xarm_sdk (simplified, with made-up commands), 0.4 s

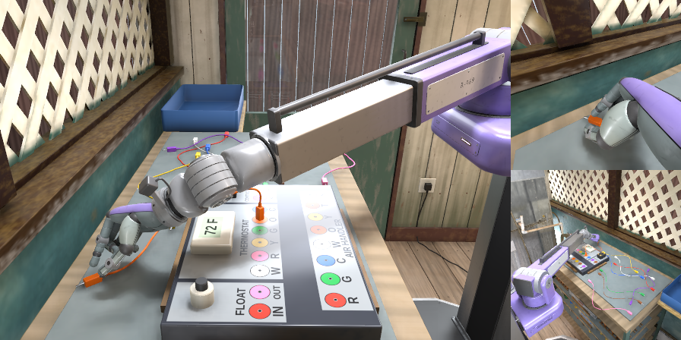R 887 427 58, 49 47 -73, 69 -73 0, 3, tips 15 32 122, 16 63 122, 6 36 87, -9 31 79, -18 32 71. Base. Camera 647 988 467, -2 -92 -40, -100 2 0
arm.set_servo_cartesian([886.5, 427.5, 57.7, -179.7, -42.9, 43.3])
arm.set_gripper_position(23)
arm.move_thumb(14.8, 31.9, 122.3)
arm.move_index(15.6, 63.1, 122.3)
arm.move_middle(6.5, 35.9, 87.1)
arm.move_ring(-9.1, 31.4, 78.5)
arm.move_little(-18.4, 31.9, 70.6)
base.move(0.0, 0.0, 0.0)

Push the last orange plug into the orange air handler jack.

arm.set_servo_cartesian([890.3, 423.8, 50.9, -180.2, -43.1, 42.2])
arm.move_thumb(14.8, 31.4, 122.1)
arm.move_index(15.3, 63.2, 122.6)
arm.move_middle(6.5, 35.9, 87.2)
arm.move_ring(-8.7, 30.9, 77.6)
arm.move_little(-17.7, 32.4, 70.6)
base.move(-0.1, -0.2, 0.0)
